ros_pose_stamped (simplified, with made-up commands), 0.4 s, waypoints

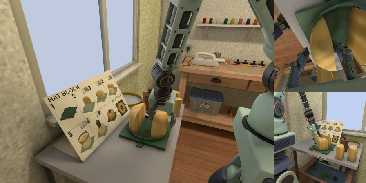R 363 -111 79, 2 -37 -93, 100 4 0, 78. Base. Camera 249 442 496, 36 -83 -43, -91 -41 2
pose: {position: {x: 0.3630, y: -0.1105, z: 0.0788}, orientation: {x: 0.681, y: 0.708, z: -0.127, w: 0.136}}
gripper: {position: 0.0775}
base: {forward: 0.0000, left: 0.0000, turn_left: 0.000}

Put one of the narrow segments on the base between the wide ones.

pose: {position: {x: 0.3626, y: -0.0819, z: 0.1570}, orientation: {x: 0.685, y: 0.704, z: -0.122, w: 0.141}}
base: {forward: -0.0001, left: 0.0000, turn_left: 0.000}
